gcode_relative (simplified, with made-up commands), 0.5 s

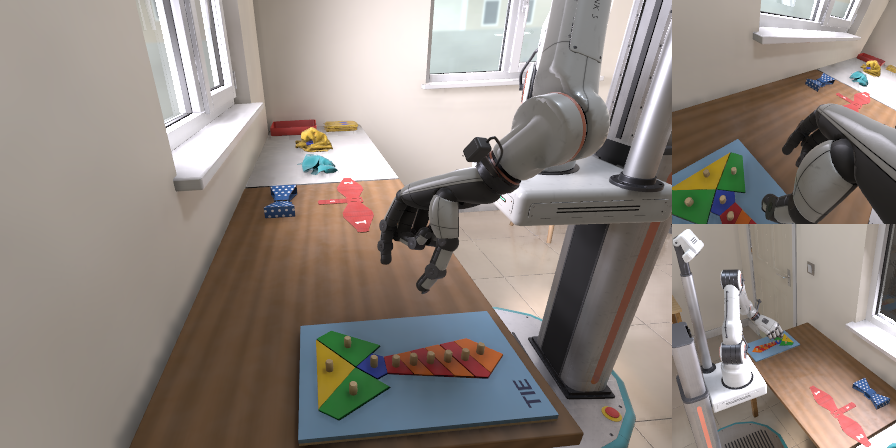R 443 357 148, 32 19 -93, 52 -86 1, 47, tips 21 19 176, 22 111 176, 9 62 105, -14 57 94, -30 55 84. Base. Camera 540 867 476, 2 -90 -43, -100 -1 -4

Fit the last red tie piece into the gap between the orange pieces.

G91 G1 X83.0 Y-68.6 Z19.6 A0.1 B0.2 C-10.4 S45.0
M100 (thumb) 0.4 1.2 -0.2
